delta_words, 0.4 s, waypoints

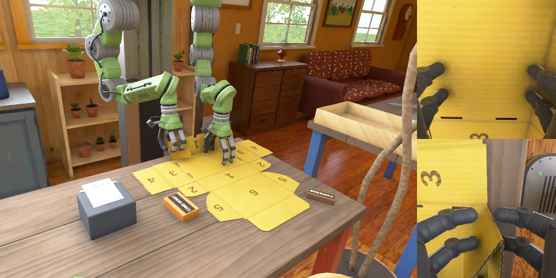R -104 499 963, 11 98 -14, -60 18 78, 16, tips 18 -16 131, 18 16 130, -18 18 131, -18 -17 131. L 74 521 1002, 1 100 0, -60 0 80, 97, tips 18 56 147, 18 -57 147, -18 -57 147, -18 59 147. Base. Camera 538, 3 41 91, 100 -7 0

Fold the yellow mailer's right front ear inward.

R right 5 down 2 near 7 tipaway 0 close 16t500513494i500485491m500484491r500516490 L left 2 down 19 away 3 tipleft 1 open 5t501500500i500496500m500498499r500495503 B500500500
